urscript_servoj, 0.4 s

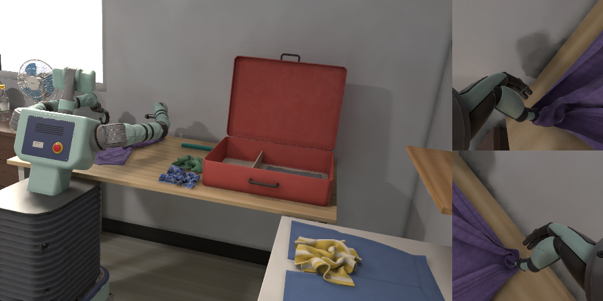R joints 95 42 -49 54 75 -70 42, 808 -182 48, 11 1 -99, 98 15 11, 31, tips 12 18 105, 18 61 105, 4 62 105. L joints 97 47 -58 56 81 -67 44, 805 203 49, 10 0 -99, -99 13 -10, 31, tips 12 -18 105, 18 -62 105, 3 -62 105. Torso joints 87. Base. Camera -1443 -1121 748, 93 22 -31, 26 -96 8
servoj([1.6603, 0.7288, -0.8600, 0.9349, 1.3165, -1.2279, 0.7377]) # right
rq_move(156) # right
set_thumb([0.012, 0.018, 0.105]) # right
set_index([0.018, 0.061, 0.105]) # right
set_middle([0.004, 0.062, 0.105]) # right
servoj([1.7006, 0.8158, -1.0165, 0.9755, 1.4058, -1.1661, 0.7644]) # left
rq_move(156) # left
set_thumb([0.012, -0.018, 0.105]) # left
set_index([0.018, -0.062, 0.105]) # left
set_middle([0.003, -0.062, 0.105]) # left
set_torso([0.087])
set_base([0.000, 0.000, 0.0000])

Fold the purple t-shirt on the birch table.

servoj([1.6152, 0.8862, -0.8310, 1.2483, 1.4181, -1.4014, 0.8878]) # right
rq_move(150) # right
set_thumb([0.012, 0.016, 0.105]) # right
set_index([0.018, 0.062, 0.105]) # right
servoj([1.6946, 0.9909, -1.0279, 1.2707, 1.5070, -1.2838, 0.8933]) # left
rq_move(149) # left
set_thumb([0.012, -0.017, 0.105]) # left
set_torso([0.086])
